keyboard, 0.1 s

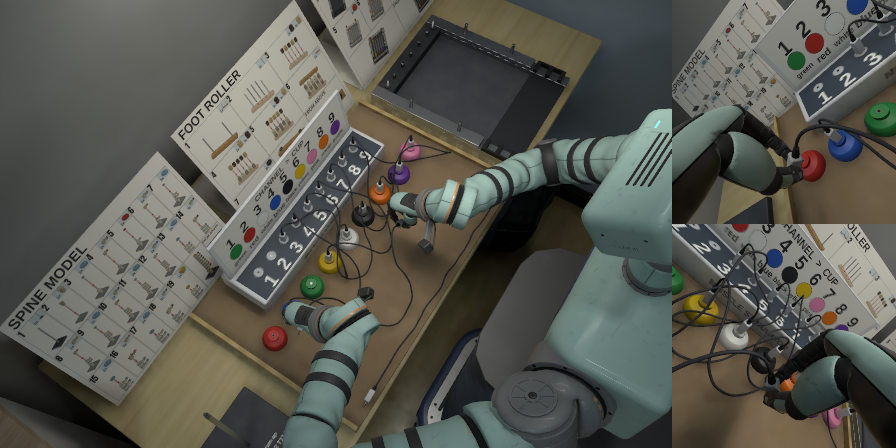R 70 1156 572, -3 100 1, -76 -3 65, 1, tips 12 29 104, 15 48 105, 6 37 54. L -125 1146 356, -8 100 4, 92 9 -38, 1, tips 12 -30 104, 13 -49 105, 6 -37 54. Base. Camera 1273, -5 90 44, 100 5 0

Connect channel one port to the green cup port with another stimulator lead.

R> a21 r4 s12 k3 j2 x1 L> a11 r5 w14 i4 q1 l2 x1
